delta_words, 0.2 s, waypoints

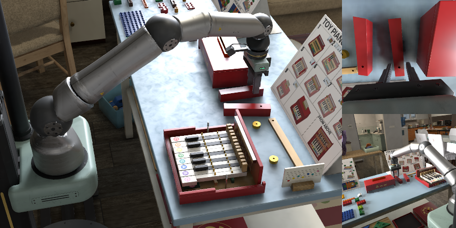R 262 1021 1412, 0 100 0, -22 0 98, 39. Base. Camera 1059, -1 63 78, 100 1 0

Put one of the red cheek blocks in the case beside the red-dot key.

R close 39 B500500500
